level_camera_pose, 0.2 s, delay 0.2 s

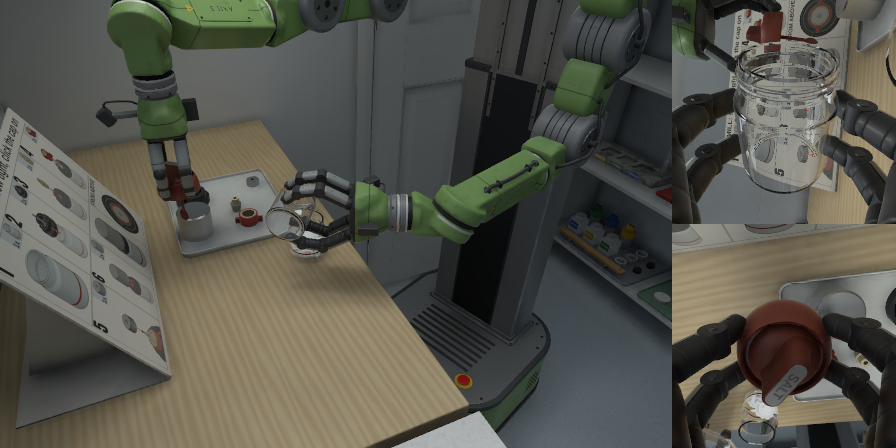R -267 414 714, 0 100 -1, -30 1 96, 48, tips 19 -31 146, 18 33 146, -18 34 146, -18 -33 146. L -72 438 660, -100 1 7, 2 100 8, 56, tips 19 37 146, 18 -35 146, -18 -36 146, -18 37 146. Base. Camera 571, -1 58 82, 100 1 0
R433603428500600499470501596048t500500500i500500500m500500500r500500500 L482610415400501507502600508056t500500500i500500500m500500500r500500500 B500500500

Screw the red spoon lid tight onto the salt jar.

R451588426495598480447514583033t499527491i503459483m503458482r503542483 L481609409401508510512586550041t500468490i500547481m500547481r500453481
